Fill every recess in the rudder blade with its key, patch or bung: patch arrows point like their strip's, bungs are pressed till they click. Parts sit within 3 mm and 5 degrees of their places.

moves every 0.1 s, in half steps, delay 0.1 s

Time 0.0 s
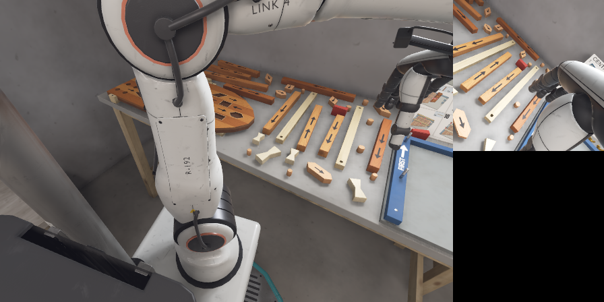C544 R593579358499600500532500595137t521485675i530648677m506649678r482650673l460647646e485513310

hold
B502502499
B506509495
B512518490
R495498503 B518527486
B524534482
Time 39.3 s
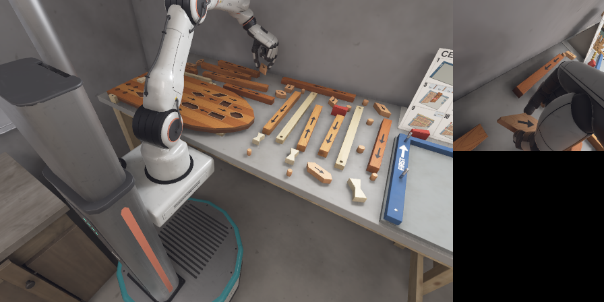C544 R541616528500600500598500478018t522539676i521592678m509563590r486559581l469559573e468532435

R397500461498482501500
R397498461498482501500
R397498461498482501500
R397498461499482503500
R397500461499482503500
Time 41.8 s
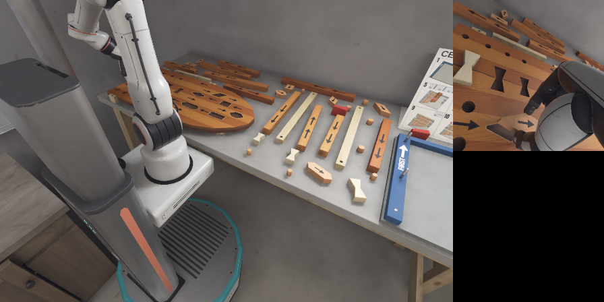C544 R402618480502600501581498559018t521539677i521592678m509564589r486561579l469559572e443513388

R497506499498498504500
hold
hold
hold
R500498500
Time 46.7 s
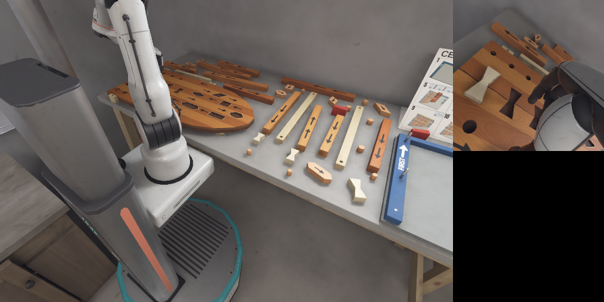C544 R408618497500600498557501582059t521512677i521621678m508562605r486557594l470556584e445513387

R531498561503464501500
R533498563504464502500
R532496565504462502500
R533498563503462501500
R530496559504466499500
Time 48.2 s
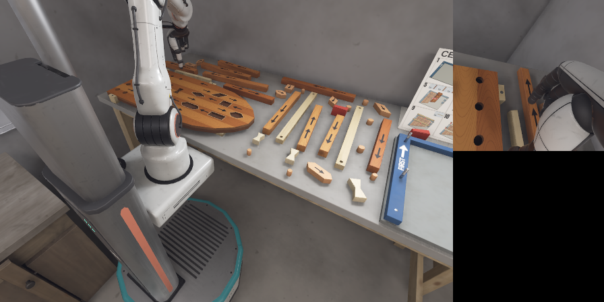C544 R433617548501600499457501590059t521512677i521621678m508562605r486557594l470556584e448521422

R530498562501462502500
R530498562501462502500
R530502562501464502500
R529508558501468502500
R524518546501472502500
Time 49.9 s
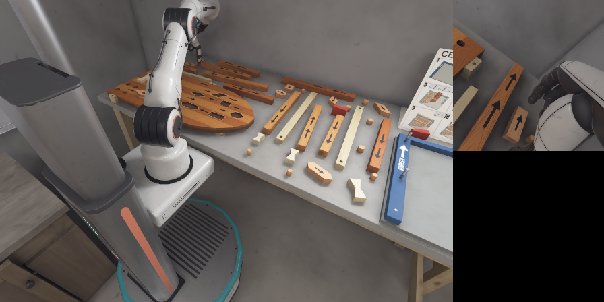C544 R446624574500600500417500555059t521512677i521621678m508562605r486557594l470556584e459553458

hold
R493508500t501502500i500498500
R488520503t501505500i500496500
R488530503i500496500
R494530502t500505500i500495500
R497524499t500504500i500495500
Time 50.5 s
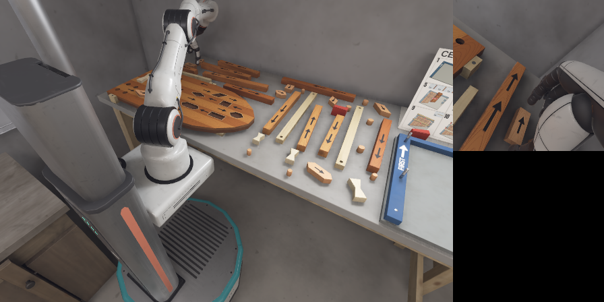C544 R444628575500600500417500555053t522516677i521618678m508562605r486557594l470556584e458555459

R499516498t500504500i500495500
R501506497t500504500i500495500
Rt500504500i500495500
Rt500504500i500495500
Rt500504500i500495500
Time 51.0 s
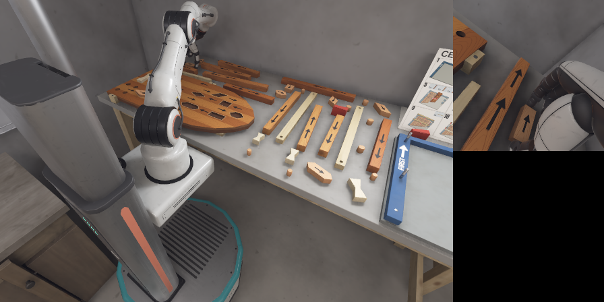C544 R443632575500600500417500555043t522522677i521610678m508562605r486557594l470556584e458555460

Rt500503500i500497500r500500499
Rt500508499i501492499m501500496r500501496l500500497
R501496497t500513498i501487498r500500496l501500496
R501488497t501513498i501486498m500500495r500500496l501501496
R501476497t501515498i501484498m500500495r500500496l501501496
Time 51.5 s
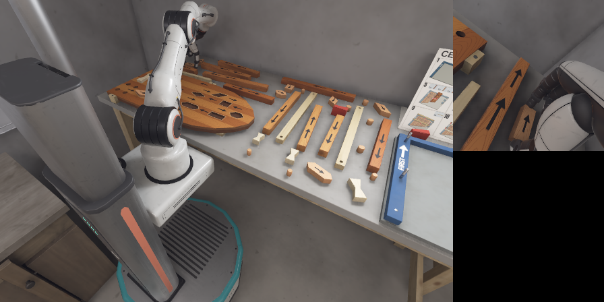C544 R443632575500600500417500555040t521523677i522608678m509562602r486557591l470556582e458555460

R501454494r500500496
R502436489m500500496r500501496l500501497
R509434470m500500496r500501496l500501497
R517444447
R527466422m500500496r499501496l500501497
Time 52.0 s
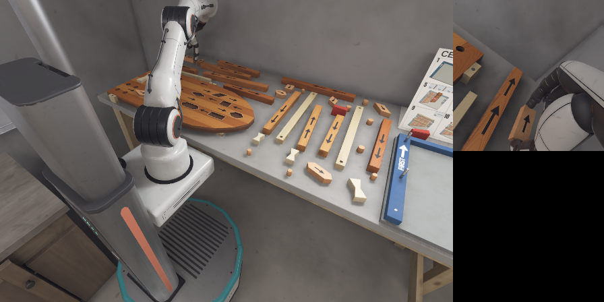C544 R444620573500600501417500555040t521524677i521607678m509562595r486558585l470558576e458550456

R531486407
R534496397m500501497r499501497l500501498
R535498394
R537498393m500502498r500502499
R535500394
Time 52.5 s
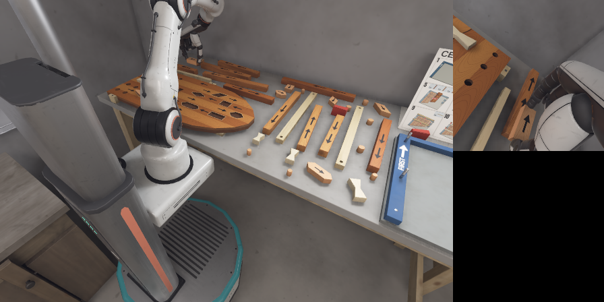C544 R452616548500600502417499555041t521524677i521607678m509563590r485559580l469559573e459529435

R535500394
R535500394
R537498393
R537498393494498499500
R535498394
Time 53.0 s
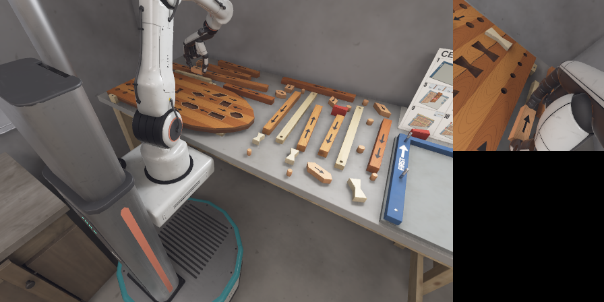C544 R461616520500600502417498555041t521524677i521607678m509565589r486560580l469559573e457518413

R535500394
R536500396
R536500396
R535500394
R535500394
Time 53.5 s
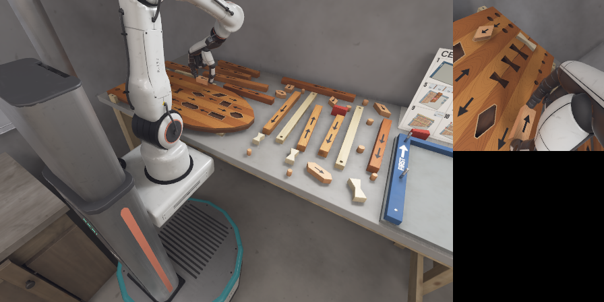C544 R471616492500600502416499555041t521524677i521607678m509565589r486560580l469559573e452514394

R536500396
R536500396
R538500395
R536500396
R537502398494498499500
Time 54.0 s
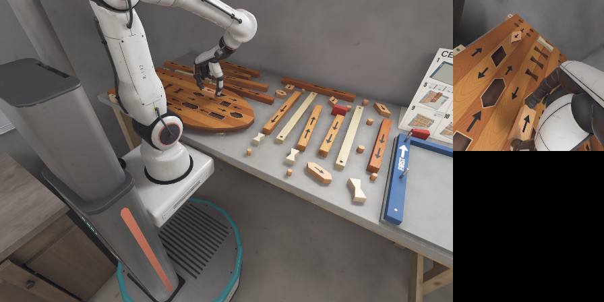C544 R480615463500600503416498555041t521524677i521607678m509564589r486560580l469559573e442513381

R535504402
R531512414
R523520431
R515520458
R508514483
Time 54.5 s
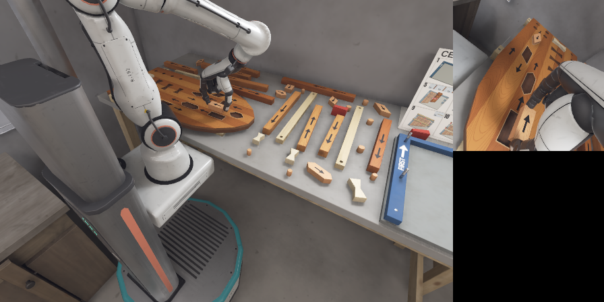C544 R488618438500600503416498555041t521524677i521607678m509564589r486560580l469559573e434514379

R504508495
hold
hold
hold
hold
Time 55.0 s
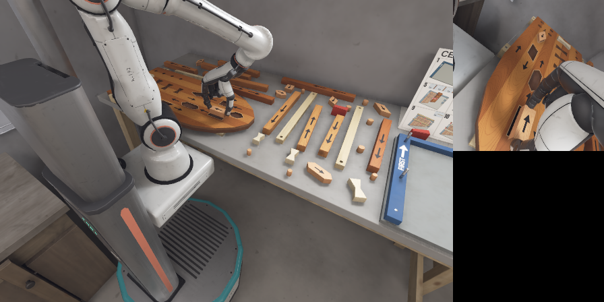C544 R489620436500600500416500554041t521524677i521607678m509564589r486560580l469559573e435514379

hold
R501502502
hold
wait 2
R501500497
R502504496
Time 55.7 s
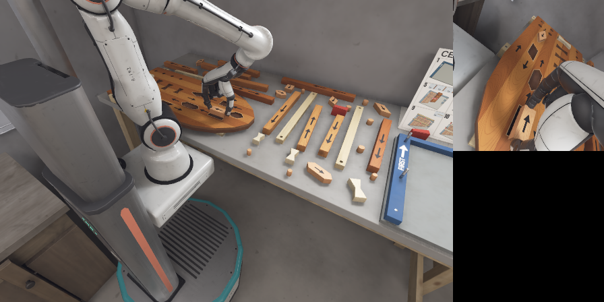C544 R489620436500600500416500554041t521524677i521607678m509564589r486560580l469559573e436514379

R504506495
R505508497500502500500
R505508497
R503508498
R502506499
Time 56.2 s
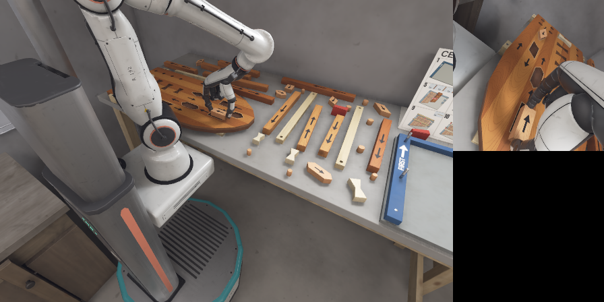C544 R490622435500600500416500555041t521524677i521607678m509564589r486560580l469559573e437514380

R500506500
R500506500
R500498500
hold
hold
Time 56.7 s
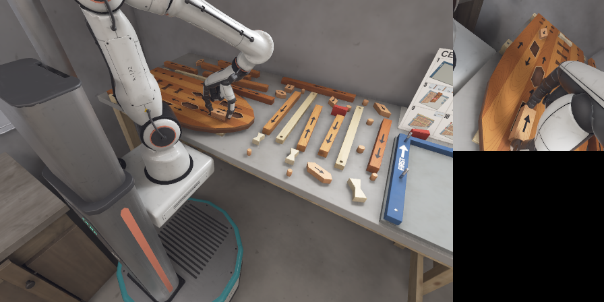C544 R490623435500600500416500555041t521524677i521607678m509564589r486560580l469559573e437514380

hold
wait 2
R497492499
R496484501
R492484503
R487490506
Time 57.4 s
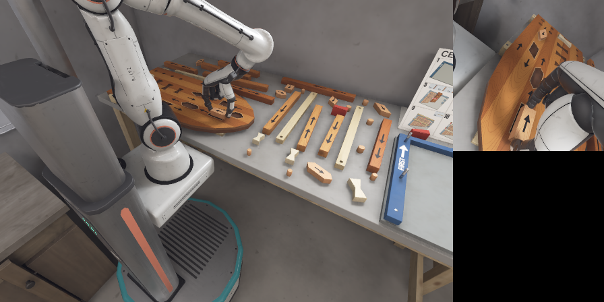C544 R489621435500600500416500555041t521524677i521607678m509564589r486560580l469559573e436514380

R484496508
R487498506
R492498503
hold
R500500500
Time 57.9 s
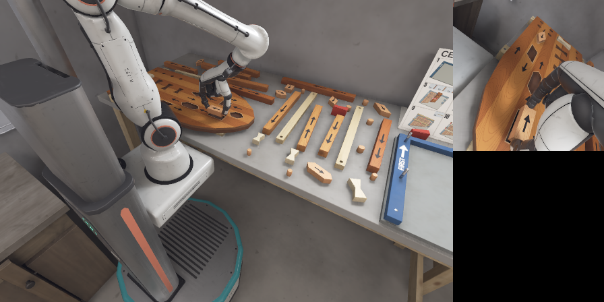C544 R486620437500600500416500555041t521524677i521607678m509564589r486560580l469559573e433514378

hold
hold
R502502499t499515498r500501499
R503506501
R501508502
R501506502
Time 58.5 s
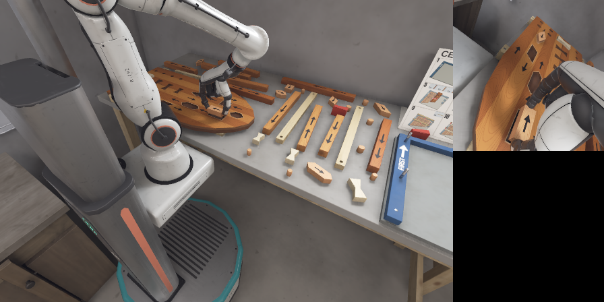C544 R486621437500600500416500555041t520524676i521607678m509564589r486561580l469559573e434514378

R500506500
R500506500
R500506500t502515498
R502506499
R502506499
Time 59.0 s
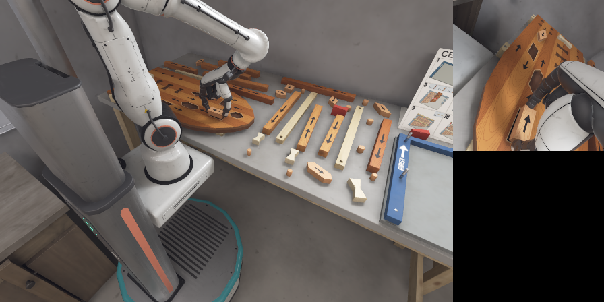C544 R486623438500600500416500555041t520524676i521607678m509564589r486561579l469559573e435514379

R500506500
R500506500
R500506500
hold
hold
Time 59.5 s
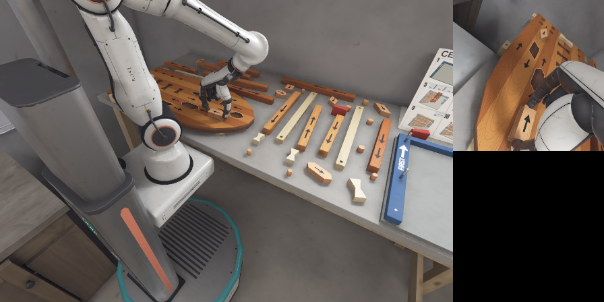C544 R486624438500600500416500555041t521524676i521607678m509564589r486561579l469559573e436514379

hold
R501500497t501507499i501492499
R501502497t500499500i500499500
Ri500501500
Rt500499500i500501500
Rt500498500i500502500
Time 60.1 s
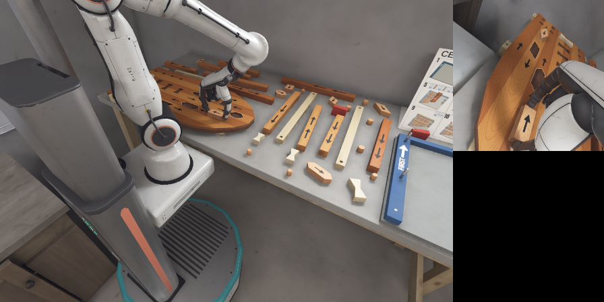C544 R486625437500600500416500555044t521522677i521609678m509564589r486561579l469559573e436514379

R500500500t500497500i500503500
R500492500t500493500i500509500m500498506r500498505l501498503
R500480500t501489500i501515499m500497510l501496505
R503468498t501492500i501510500m500498511r500496506l501498507
R508466494500502500500i500504500m500500508r500498507l500499504
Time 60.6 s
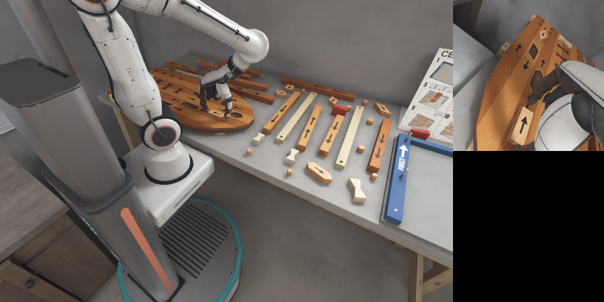C544 R486623437500600500416500555055t521515677i521619678m509562595r486559583l469557576e435514379

R525476480500508500500i500499500m500500506r500499506l500500503
R545490463498514501500r500501505l501500502
R565500446498520501500i500499500m500500502r500500503l501500502
R582502435498524501500r500500503l501500502
R586502430498526501500l500500503
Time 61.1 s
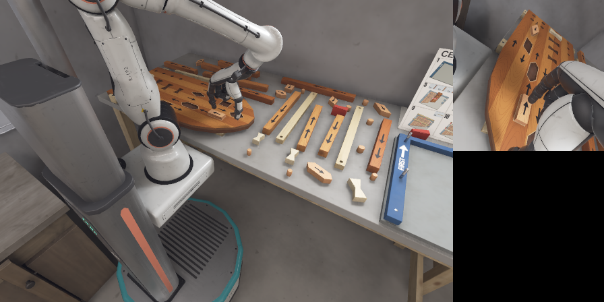C544 R496617430500600501422499563060t522511677i522622678m509562605r486557592l470556582e435514381

R587502429497526499500
R586502430496526498500
R586500430496526498500
R584500429496526498500
R586500427496528498500
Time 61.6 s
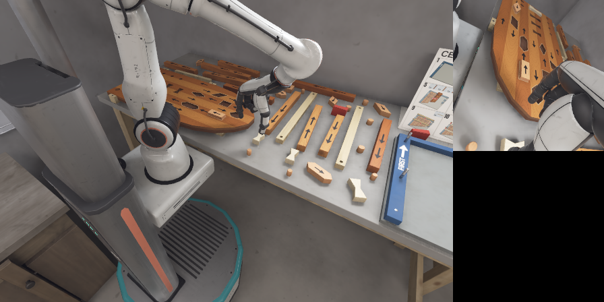C544 R519618411499600502440498580060t522511677i521622678m509562605r486557594l469556584e449513385

R587500429496528498500
R586500430498526497500
R587502429498526497500
R586502430496526498500
R586500430496526498500
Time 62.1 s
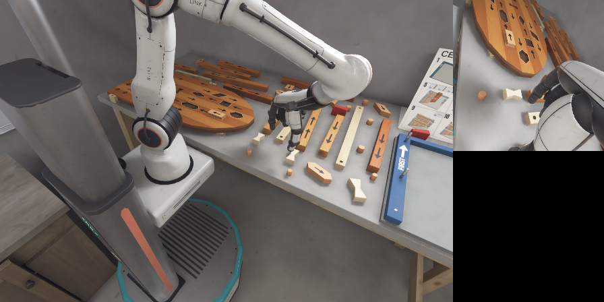C544 R545618389498600502465498594060t522511677i521622678m509562605r486557594l469556584e466516381

R584500431497526495500
R584500431497526495500
R584500429498528497500
R586500427498528497500
R586500430498526497500
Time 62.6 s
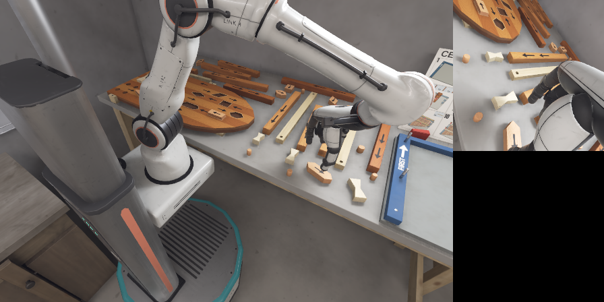C544 R568618370498600501490499600060t522511677i521622678m509562605r486557594l469556584e483522372

R583502434498526497500
R581508434498526497500
R570520443499522496500
R553530457498518494500
R531526474497512495500
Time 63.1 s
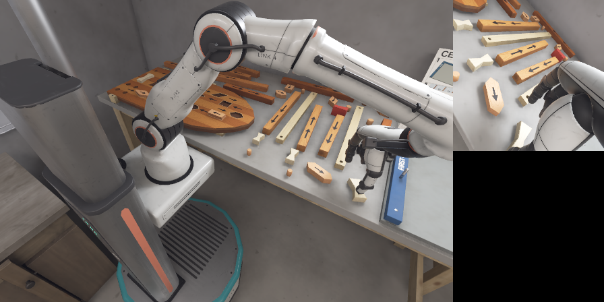C544 R589621353498600502512499599060t522511677i521622678m509562605r486557594l469556584e498534361

R512514489
R503506498
hold
hold
hold
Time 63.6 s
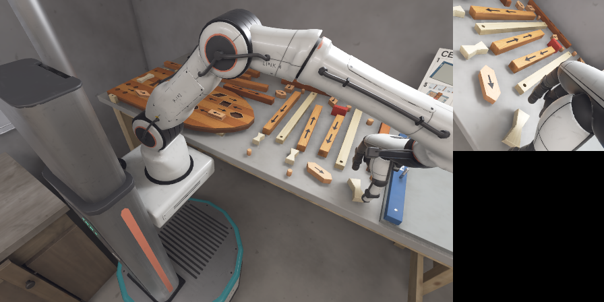C544 R592624350500600500516500599060t522511677i521622678m509562605r486557594l469556584e500536359

hold
hold
R496498505
hold
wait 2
R502508499t500506500i500495500
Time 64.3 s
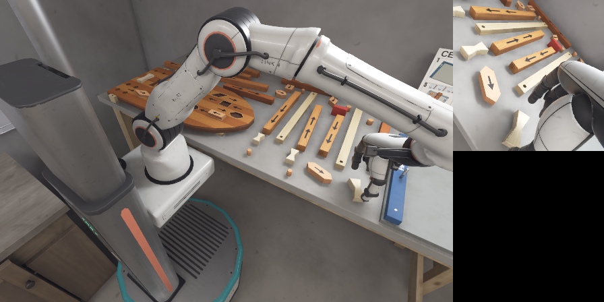C544 R591624351500600500516500599060t522511677i521622678m509562605r486557594l469556584e500536360

R503520501
R504530502i500495500
R502530503t500504500i500495500
R501524502t500504500i500495500
R498516501t500504500i500495500
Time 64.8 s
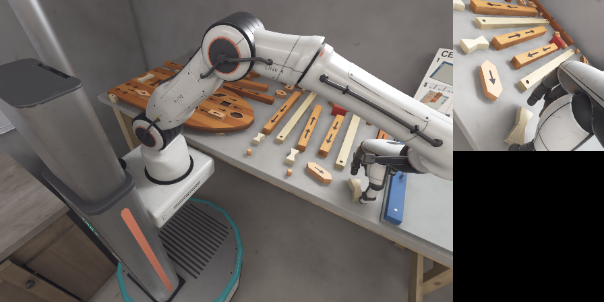C544 R592630351500600500516500599051t522517677i521616678m509562605r486557594l469556584e502538359

R498506501t500504500i500495500
Rt500504500i500495500
Rt500504500i500495500
Rt500503500i500497500
Rt500508499i501492499m500500497r500500496l501500497
Rt500513498i501487498m500500495l501501496
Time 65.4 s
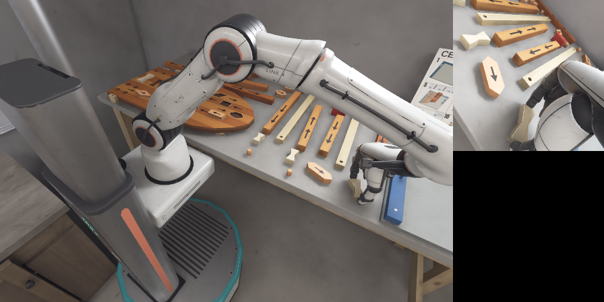C544 R593632351500600500516500599043t522521677i521609678m509562605r486557594l469556584e502538359

Rt500513498r500500496
R498490501t501515498i501485498m500500495r500500496l501501496
R498478501m500500496r500500496
R497458502m500500496r500500496l500501497
R494440509500502500500m500500496r499501496l500501497
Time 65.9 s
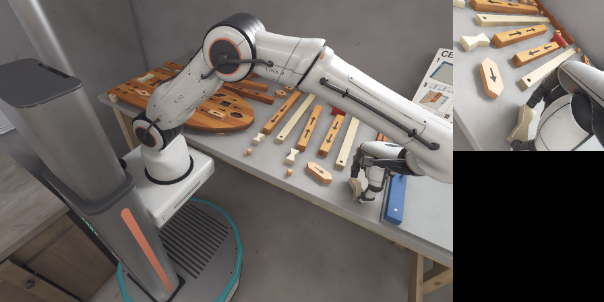C544 R593631351500600500516500599042t521522676i521608678m509562598r486557588l470557579e502538359

R486436526m500500496r499501496l500501497
R475446546501502502500m500500496r500501496l500501497
R465466570501504502500m500501496r500501497l500501497
R456484585500504500500
R452496593500504500500m500502498r499502498
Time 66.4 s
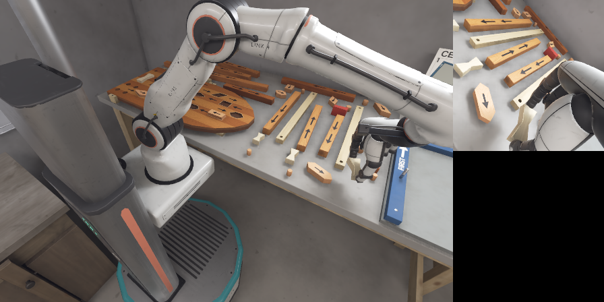C544 R588616360500600500518500598042t522522676i521608678m509562591r486558581l469559573e494529365

R452498593501504502500
R450498594501504502500
R449498592502504499500r500502499
R448498591502504499500
R446498592503504501500
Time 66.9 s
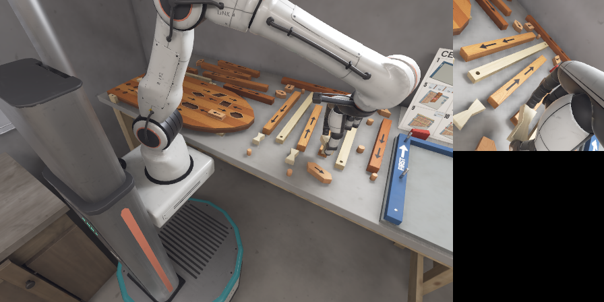C544 R576616383500600499522501598043t522522676i521608678m509564589r486560580l469559572e477519377

R445498590503504501500
R444498586503504501500
R443496587502504499500
R442498585502504499500
R439498582503506501500
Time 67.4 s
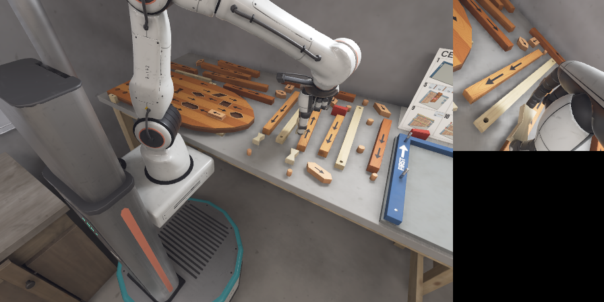C544 R562616408500600500526501597043t522522676i521608678m509564589r486561579l469559572e460514384

R438498583503506501500
R437498579
R436498577503504501500
R435498575503504501500
R431498573502504499500
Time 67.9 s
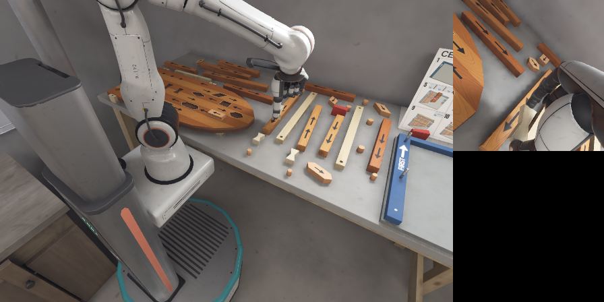C544 R544616433500600499531501595043t522522676i521608678m509564589r486561579l469559572e444513385

R428498573502504499500
R427496571503504501500
R427498566503504501500
R424498566503504501500
R422498563503504501500
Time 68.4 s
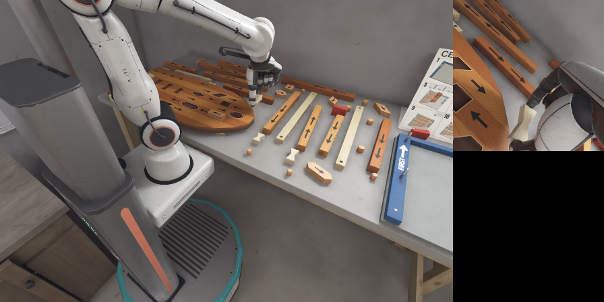C544 R524616452500600499535501594043t522522676i521608678m509564589r486561579l469559572e431515377

R419498562503504501500
R415498560503504501500
R415496557503504501500
R414498555504504502500
R412498555504504502500
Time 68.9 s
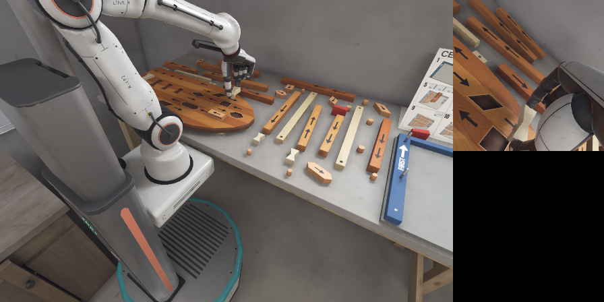C544 R502616469501600499539501592043t522522676i521608678m509564589r486561579l469559572e428517365

R409500552503504501500
R408498550501504502500
R405498549502504503500
R403498549502504503500
R400500545501504502500
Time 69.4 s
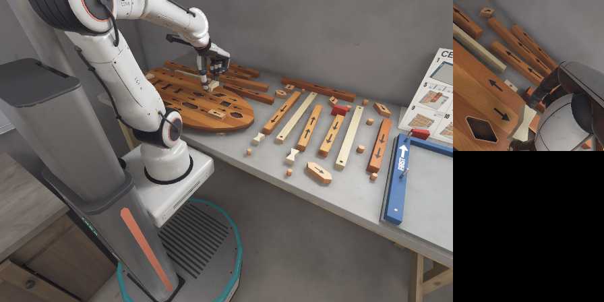C544 R480616482501600499543500590043t522522676i521608678m509564589r486561579l469559572e438518359

R402500544501504502500
R401500543502504503500
R400500541501504504500
R397500541499504503500
R398500538499504503500
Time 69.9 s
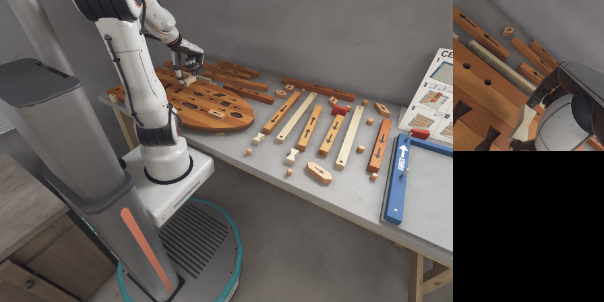C544 R450616496501600500548499588043t522522676i521608678m509564589r486561579l469559572e448515368

R398500535499504503500
R396498536501504504500
R396500536501504504500
R398504535
R414512529501502502500
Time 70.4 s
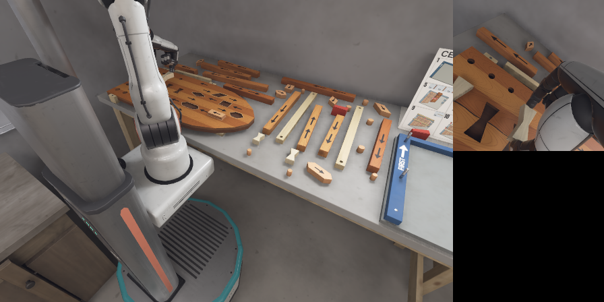C544 R421616507501600500552499585043t522522676i521608678m509564589r486561579l469559572e445513387

R435518522501502502500
R465518512
R488512503499500503500t500515498
R500504500
hold
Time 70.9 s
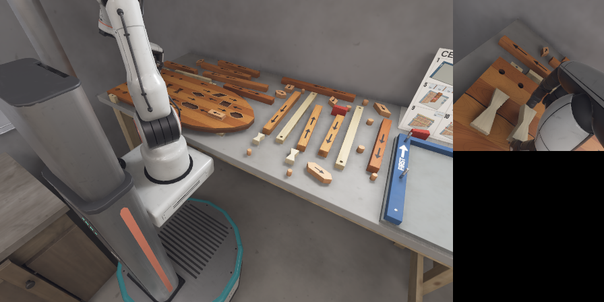C544 R406620512501600500553499585043t522522676i521608678m509564589r486561579l469559572e439514398

hold
hold
hold
hold
R504498495
hold
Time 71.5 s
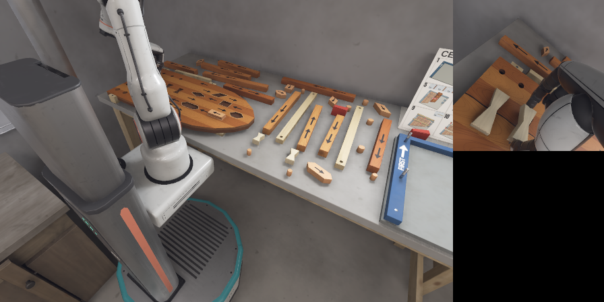C544 R406620512500600500553500585043t521522676i521608678m509564589r486561579l469559572e439514398

hold
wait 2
R503500498
R508500497500502500500
R511498495
R511498495
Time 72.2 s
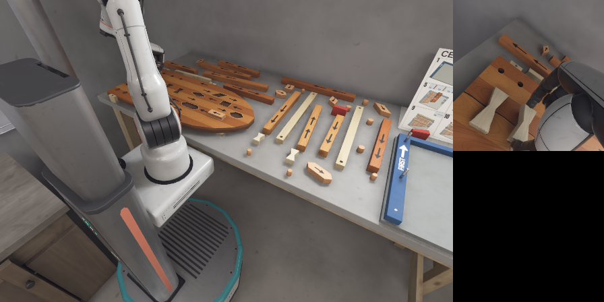C544 R407620512500600500554500584043t521522676i521608678m509564589r486561579l469559572e439514398

R508498494
R505498497
R503498498
hold
hold
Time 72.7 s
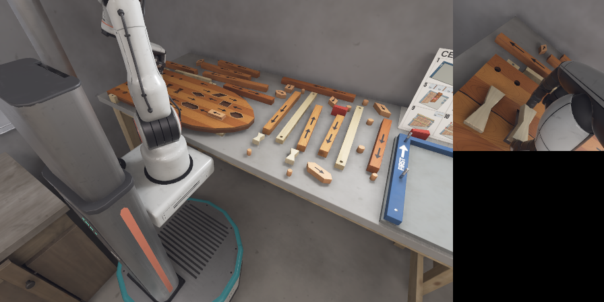C544 R409620511500600500554500584043t521522676i521608678m509564589r486561579l469559572e440514396

hold
R501502497
R501508497500502500500
R502510499
R502508499
R502506499
R502506499
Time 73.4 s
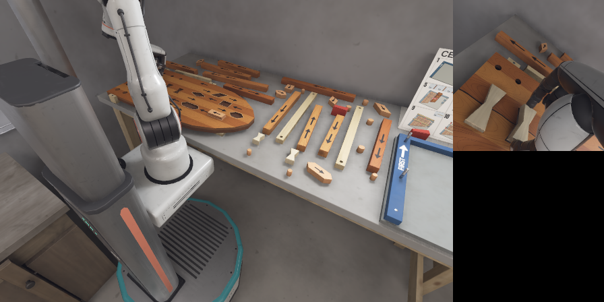C544 R409622511500600500555500584043t521522676i521608678m509564589r486561579l469559572e440514397

R502506499
R501506497
R501504497
R502504499
hold
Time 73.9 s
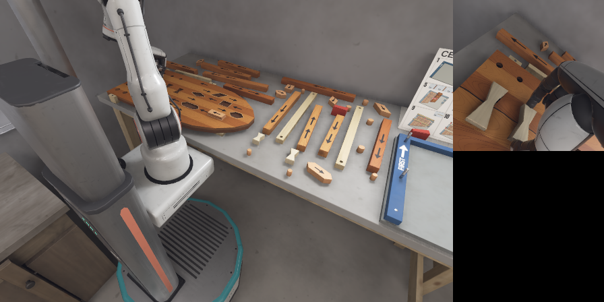C544 R409624511500600500555500584043t521523676i521608678m509564589r486561579l469559572e439514398

hold
hold
Rt501507499i501493499
R502500499t501500500i500499500
Rt500499500i500501500
Rt500499500i500502500
